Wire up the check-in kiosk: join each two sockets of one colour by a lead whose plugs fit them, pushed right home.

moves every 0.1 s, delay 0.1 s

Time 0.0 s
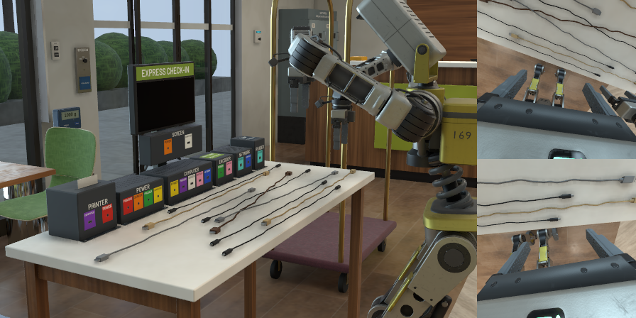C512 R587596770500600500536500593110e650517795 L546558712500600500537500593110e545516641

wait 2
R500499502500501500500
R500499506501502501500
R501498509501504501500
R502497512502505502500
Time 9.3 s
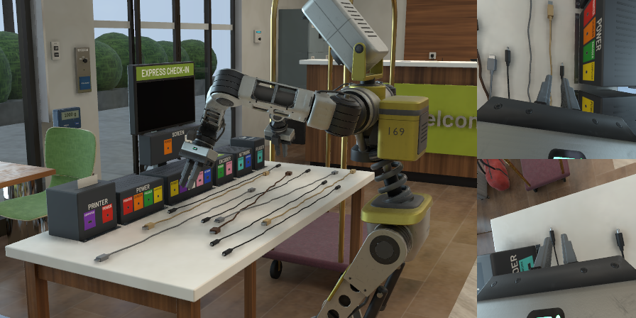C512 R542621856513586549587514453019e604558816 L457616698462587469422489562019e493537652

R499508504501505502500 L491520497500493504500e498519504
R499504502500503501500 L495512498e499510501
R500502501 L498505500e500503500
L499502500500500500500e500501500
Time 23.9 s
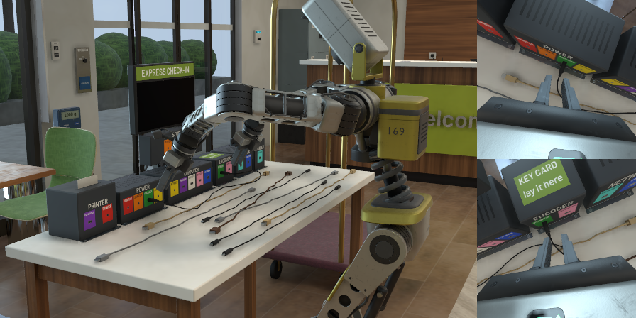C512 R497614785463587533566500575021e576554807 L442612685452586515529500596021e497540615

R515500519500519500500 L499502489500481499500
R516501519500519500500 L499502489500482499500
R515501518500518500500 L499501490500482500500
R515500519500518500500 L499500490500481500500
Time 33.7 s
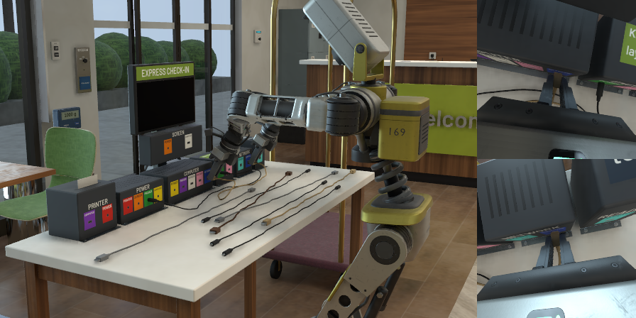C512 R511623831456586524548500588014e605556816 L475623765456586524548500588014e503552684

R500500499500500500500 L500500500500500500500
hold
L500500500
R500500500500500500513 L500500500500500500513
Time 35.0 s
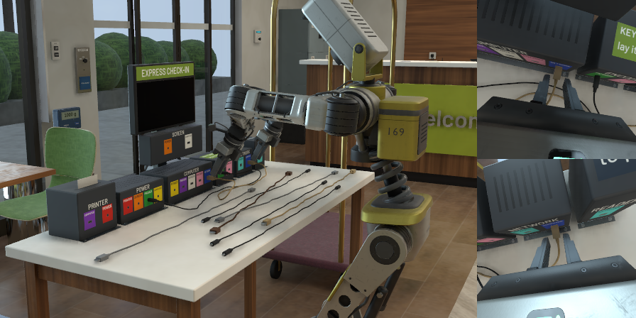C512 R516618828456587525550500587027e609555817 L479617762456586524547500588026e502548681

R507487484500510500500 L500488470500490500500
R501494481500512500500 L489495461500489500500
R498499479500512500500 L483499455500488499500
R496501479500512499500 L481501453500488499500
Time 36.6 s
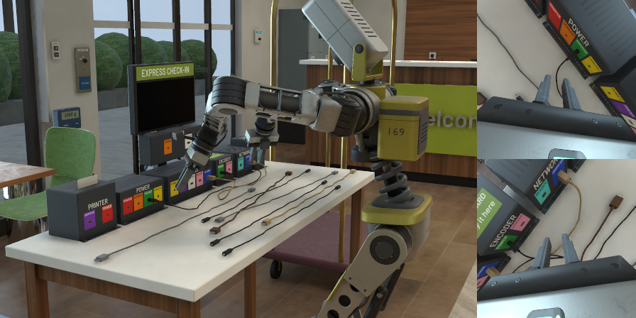C512 R514613792483587547594501533023e582554809 L453613684451587490478499598023e494538627

R496500478500512499500 L481500453499488500500
R496500479500512500500 L481500453500487500500
R497500479500512500500 L481500453500488500500e509512474
R497501479500512500500 L481500452500488500500
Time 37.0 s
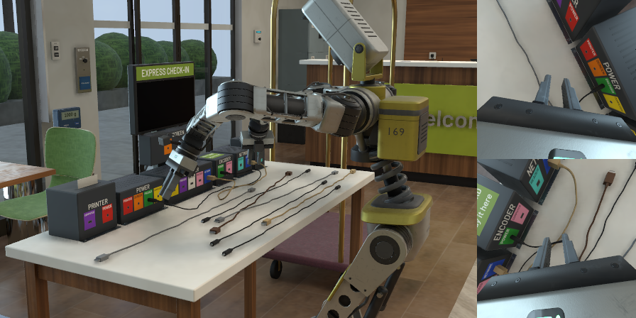C512 R512614783492587549599500515023e571556803 L445613663454587480460499592023e498540614

R496501478500512500500e481501484 L481501452499488500500
R496500479500512500500e480494483 L481500453499488500500
R497500479500512500500e481491482 L482500453500488500500e508505486
R497500479500512500500e482491482 L482500452500488500500
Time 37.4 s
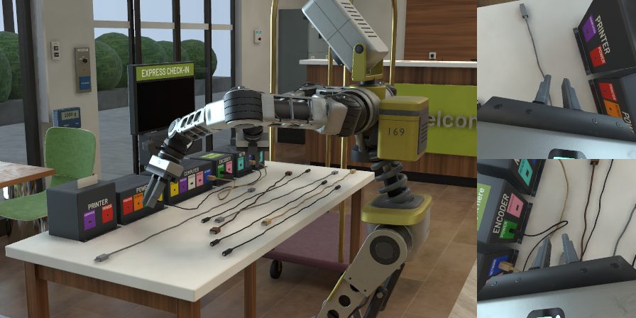C512 R511614773502587550600500496023e562555796 L437614642459587472444500583023e502544605

R496499479500512500500e483489480 L481499454500488501500e503499494
R496501479500512500500e484491479 L481502453500488500500e503506494
R496500479500512500500e485491480 L480500453500488500500e503505496
R497500479500512500500e486491479 L482500452500487500500
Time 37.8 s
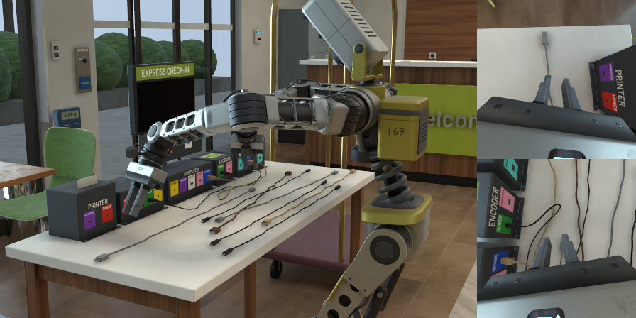C512 R509614764511586549597500478023e555551787 L428614621465587465429500571023e504545600

R497502480500512500500e487493479 L482500455499488501500
R498508485500512500500e491500484 L484507462499488500500
R500514492499511500500e495510492 L487515470500488500500
R502521501499509500500e498515499 L491521481500490501500
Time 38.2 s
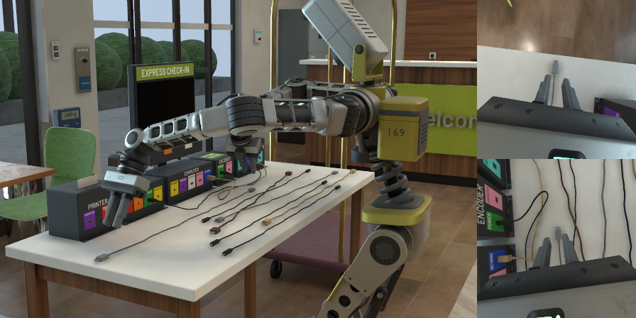C512 R508616756520586546592500460023e549549778 L421616602472587459417500556023e503548602

R504525506500507500500 L495523489500493501500
R503519505500504500500 L497518495500496500500
R501509503 L498510498
R501503501500501501500
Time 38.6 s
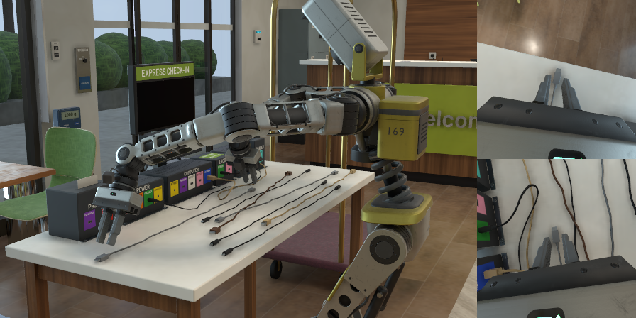C512 R509625758524587544588500452023e549555778 L419624597476587456412500548023e499552608

L500501500
R500500500
hold
hold
R500505503500499500500 L498505498500501500500
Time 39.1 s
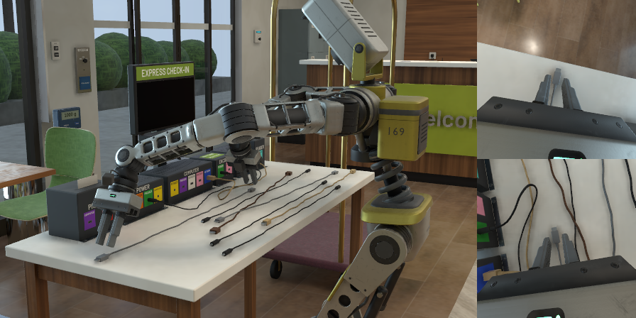C512 R510625758524587544587500451023e549556778 L419625597476587456412500548023e499553609

R500511505 L496510497499502500500
R500515504 L497514498499502500500
R500515503 L499515499
R500512501 L499512500
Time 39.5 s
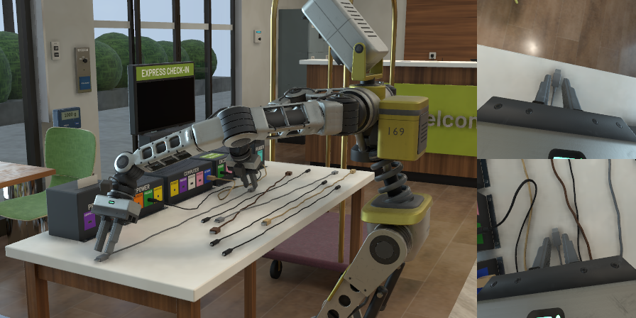C512 R510630760524587544588500452023e550558779 L418630597475586456413500550023e498555610

R500507500 L500508500
R500503500
hold
R500502500500500500477 L500501500500500500477
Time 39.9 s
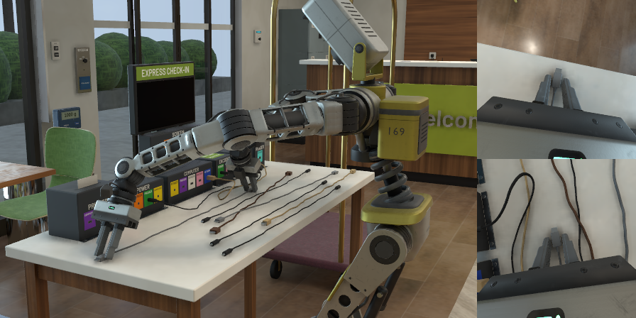C512 R510632760524587544588500452023e549560778 L418632597475586456413500550023e498557611

hold
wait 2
R499502500500500500500
hold
hold
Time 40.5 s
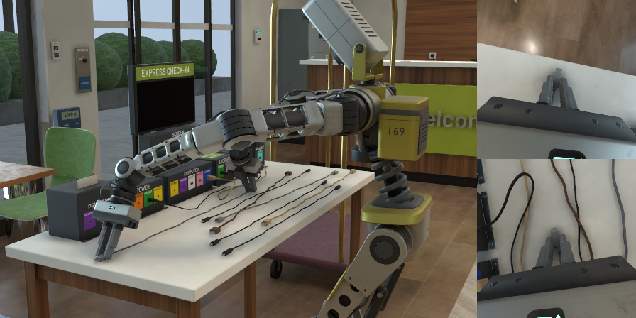C512 R510632760524586544588500452015e549560778 L418632597475586456413500550015e498557611

R499495500 L500495501
R498488499 L501488502501501500500
R498478498500498500500e500486502 L502477504500502500500
R499473498500495500500e500480503 L503470507500504500500
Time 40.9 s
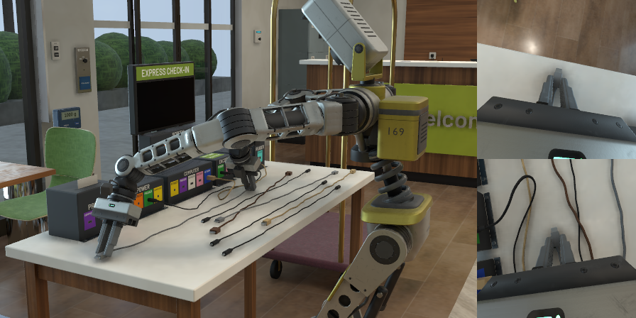C512 R509630759524587544588500452015e549559778 L418630597474586457414500551015e498556610

R498475501500492500500 L505468517500508500500
R498479502500490500500 L507468528500511500500
R498484504500488499500 L510471536500512499500
R497486505500487499500 L512475540500512499500
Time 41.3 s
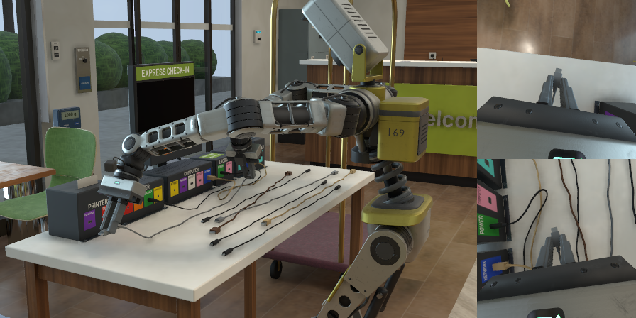C512 R509619759519587546593500462015e550551780 L420616604469586460420500560015e502549603

R497487505500488500500 L514480543500512500500
R497486505500488501500 L516484545500512500500e502489499
R497487505500488500500 L517488546500512500500
R497487506500488500500 L518490547500512500500
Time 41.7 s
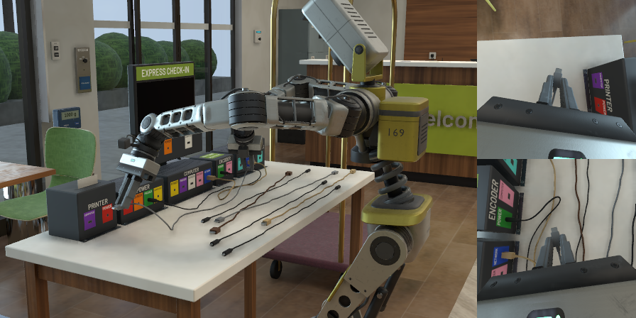C512 R507613762509587549598500481015e552547783 L426607623463586466433500574015e504544601

R496488507500487500500 L518493547500512499500
R497489509500487500500 L519496547501512499500
R497489509500488500500 L519497547501512500500
R497489510500488500500 L520498546500512500500e493492515
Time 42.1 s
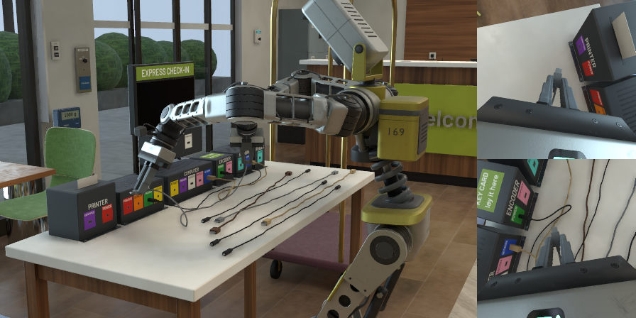C512 R506608765500587550600500500015e556543787 L434603644457586474448500585015e503541604

R498491511500488500500 L520499547500513500500
R498494512500487500500 L520500547500513500500
R498496513500487500500 L520502546500512499500
R498496514500488500500 L520503546500512499500
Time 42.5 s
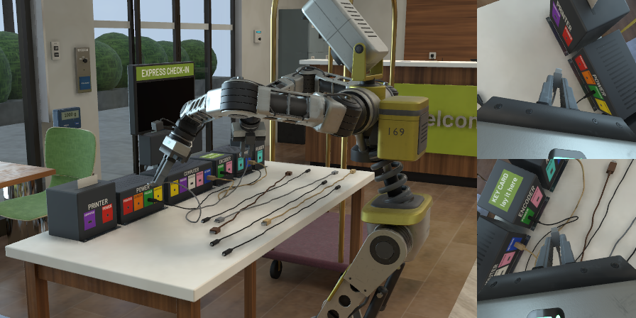C512 R505604769490587549598500520015e560540792 L443603665452586482465500594015e499539611

R499499514500488500500 L521504547500512500500
R499501514500488500500e514496511 L521504547501512500500e492495527
R499503514500488500500 L521504546501513500500
R499505514500487500500 L521504546500513500500
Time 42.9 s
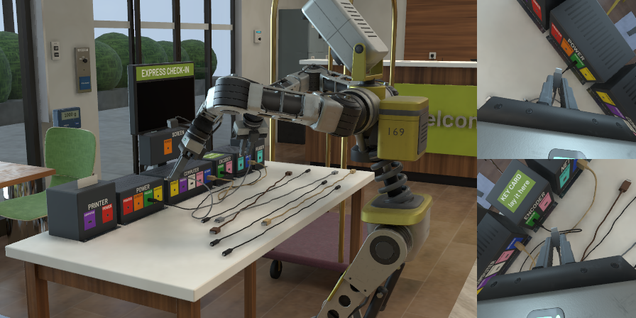C512 R504603776481587546593500538015e566538797 L452604686451586491483500599015e495537623

R500506513500487500500 L521505546500512500500
R500506513500488500500 L520507546500512500500
R500507513500488500500 L520507546500513500500
R501509512500488500500 L521508546500513500500
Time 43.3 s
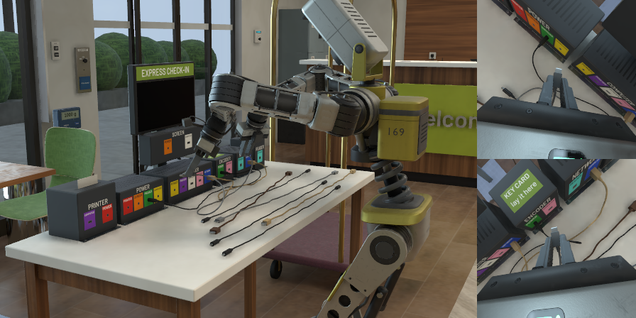C512 R504606782472587541582500557015e575540804 L462607709450586502505501600015e492538641

R501509512500488500500 L522508546501512500500
R501509511500487500500 L522508545501512500500
R501510511500487500500 L521508545500513500500e505503536
R500510511500488500500 L520508545500513500500
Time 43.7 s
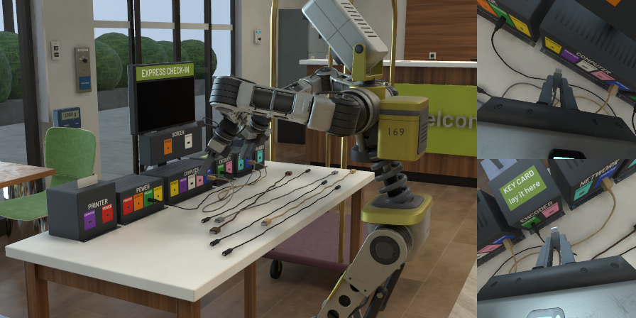C512 R504609787465587536571500570015e580542808 L471610727451586510521500598015e492540653

R499511511500488500500 L518509543501512500500
R497513510500488500500e510504505 L514512537501512500500
R494517509500489500500e505506503 L504516526500511500500
R491520508500490500500e500508501 L495519516500510500500
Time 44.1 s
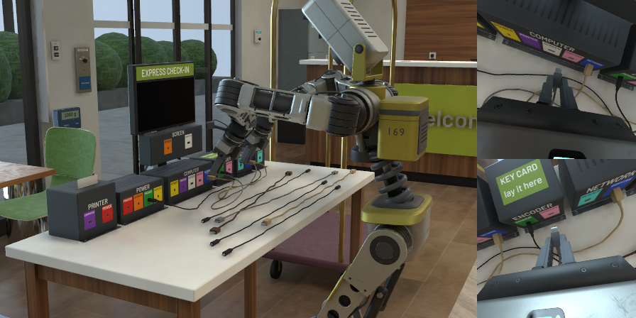C512 R504615792459587528557500582015e585545811 L478615746454586520539500592015e495543667

R490518506500494500500 L492518509501506500500
R492513504500497500500 L493514505500503500500
R496507502 L496507502500501500500
hold
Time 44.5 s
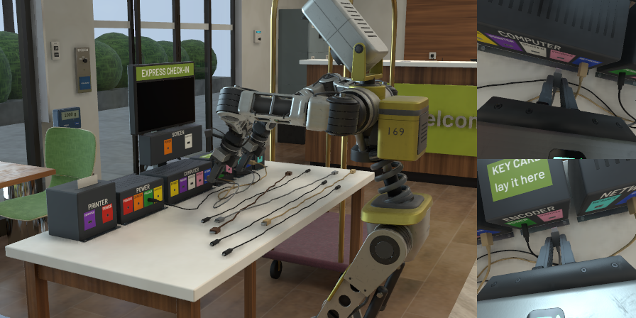C512 R500622794457587524548500588015e584548810 L476622751456587524548500588015e496549670

hold
hold
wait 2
R495499503 L494500503
R490499506 L489500505
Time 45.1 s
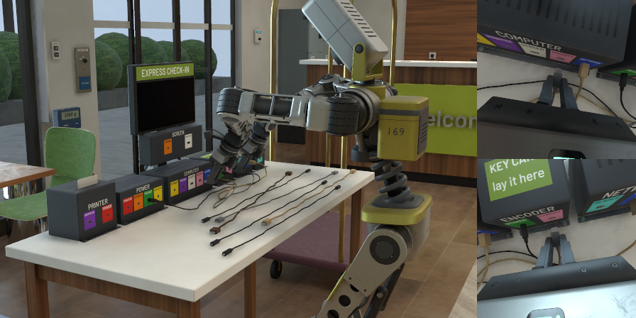C512 R499623794456587524548500588015e584548810 L476623751456586524548500588015e496549670

R489500506 L489501506
R491500505 L491501506
R492500504501500501500 L493500505
R494500503 L494501503500500501500
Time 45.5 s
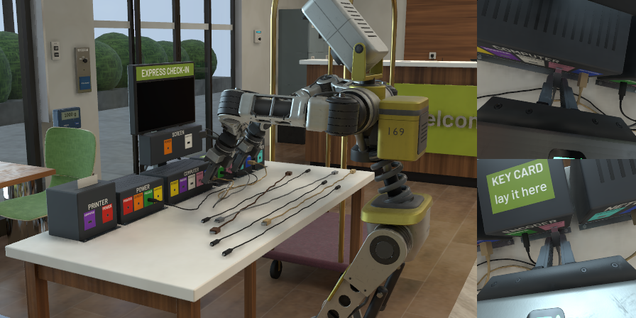C512 R495623797457587524548500588015e581549809 L471623753456587524548500588015e497550672

R495500503
L495501502
hold
hold
